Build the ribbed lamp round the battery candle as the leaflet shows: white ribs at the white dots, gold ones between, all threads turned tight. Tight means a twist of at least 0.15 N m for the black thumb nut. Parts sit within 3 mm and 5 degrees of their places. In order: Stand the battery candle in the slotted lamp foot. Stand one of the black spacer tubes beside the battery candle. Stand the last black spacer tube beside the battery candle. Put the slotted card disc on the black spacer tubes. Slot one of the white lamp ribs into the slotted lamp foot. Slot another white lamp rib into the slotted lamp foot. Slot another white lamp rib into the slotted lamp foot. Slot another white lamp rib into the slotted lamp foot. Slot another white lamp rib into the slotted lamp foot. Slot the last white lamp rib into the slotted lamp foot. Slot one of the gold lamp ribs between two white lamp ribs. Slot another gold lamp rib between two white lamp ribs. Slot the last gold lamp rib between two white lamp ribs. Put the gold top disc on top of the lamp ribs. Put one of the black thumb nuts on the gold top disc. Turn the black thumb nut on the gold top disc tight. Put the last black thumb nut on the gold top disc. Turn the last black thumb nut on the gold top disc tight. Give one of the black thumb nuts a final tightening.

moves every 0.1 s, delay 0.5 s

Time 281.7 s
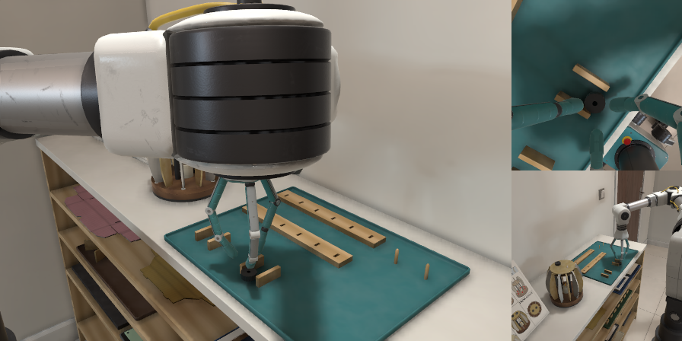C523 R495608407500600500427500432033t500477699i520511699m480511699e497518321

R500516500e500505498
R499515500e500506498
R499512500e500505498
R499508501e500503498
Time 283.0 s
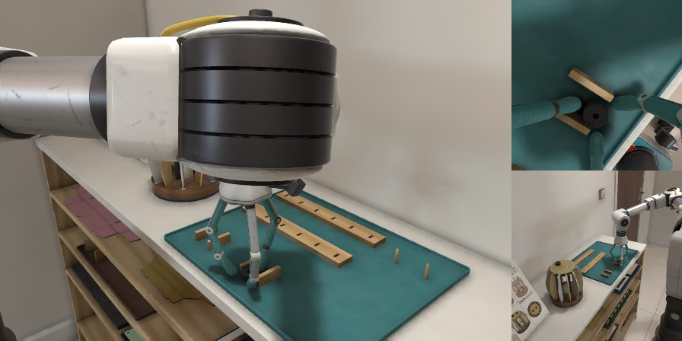C523 R495617408501600500427500432040t500474699i523513699m477513699e498520322

hold
R498494500t500508498
R499485500
R499477501500499500500t500507498
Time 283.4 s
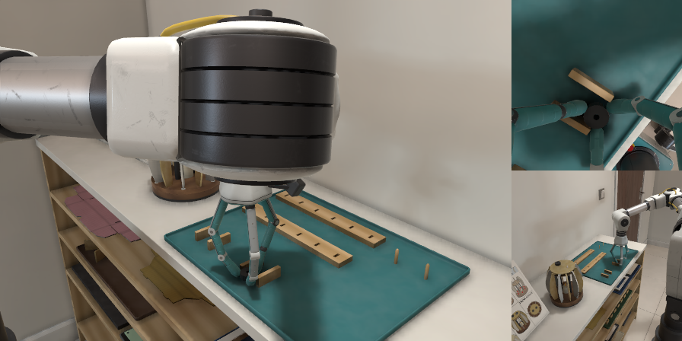C523 R495617408501600500427500432025t500481699i516510699m484509699e498520322

R498472502500497500500i492494497
R497468504500491500500
R494464509500482500500
R490460518500471500500e503485513
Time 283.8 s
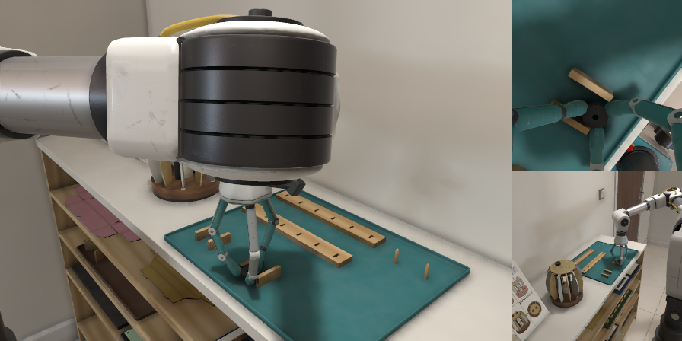C523 R495615407501600500427500432021t500482699i514509699m485508699e498520322

R484458530499460500500e508479525
R479459542499450500500e512479540
R474463552499442500500e513478551
R471468558500438500500
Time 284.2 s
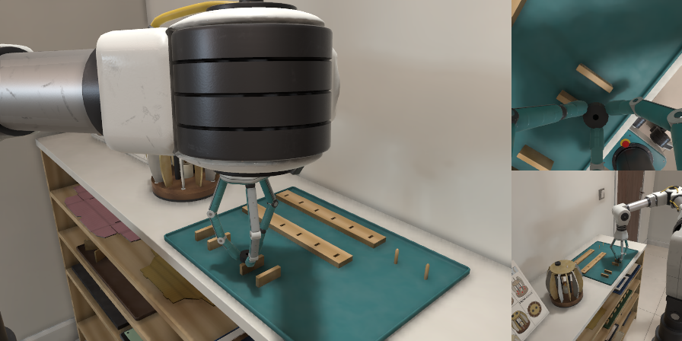C523 R495605409501600500434501425021t500482699i514508699m486509699e498517322

R470473559500435500500
R470475559500435501500
R470476557500434501500e503491560
R471477556500434501500e500492558
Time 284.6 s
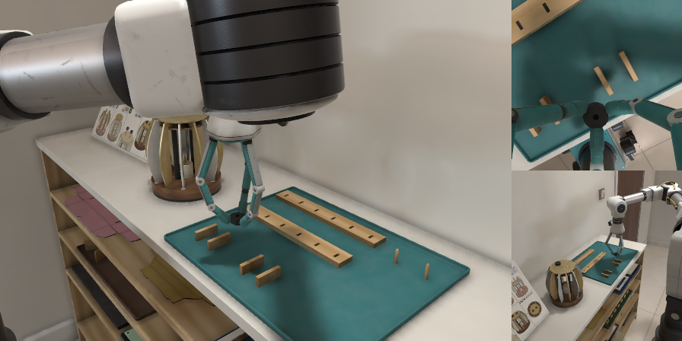C523 R489591421500600500482500402021t500482699i514508699m486509699e501509335

R471477555501434500500e496493558
R471477556501434500500e494496557
R471477557501434500500e491498558
R471476558500434500500e487498560
